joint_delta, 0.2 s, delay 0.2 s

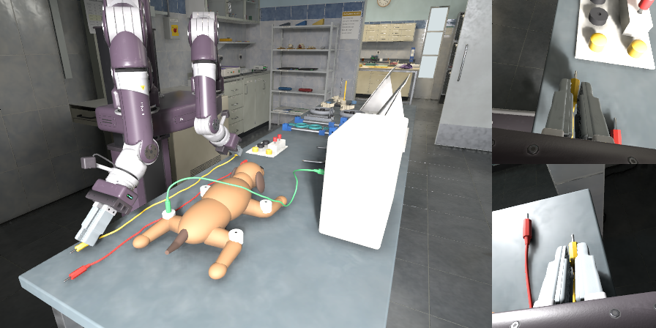R joints 44 9 85 81 -130 48 -2, 231 -530 883, -1 -78 -63, -100 4 -3, 11. L joints -57 31 57 81 148 -60 172, 249 87 887, 4 78 -63, 100 -6 -1, 10. Torso joints 758. Base. Camera 773 -854 1257, -43 83 -36, 89 46 0

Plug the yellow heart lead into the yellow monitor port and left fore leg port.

R525378428614557343507489 L483345494611431530424490 B500500500
